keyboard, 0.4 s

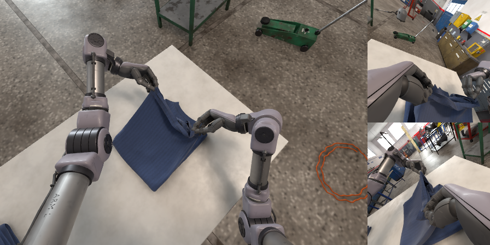R 47 560 184, -80 40 -45, -35 30 89, 0, tips 15 49 121, 21 57 126, 5 56 126, -11 49 122, -29 51 110. L -119 558 352, 56 40 -73, -67 -31 -68, 0, tips 15 -51 119, 22 -60 126, 5 -57 126, -11 -51 122, -29 -52 110. Base. Camera 717, 0 93 36, 100 0 0

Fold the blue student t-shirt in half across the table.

R> d2 f5 w2 k6 e4 L> d2 f5 w2 k5 q3 j2
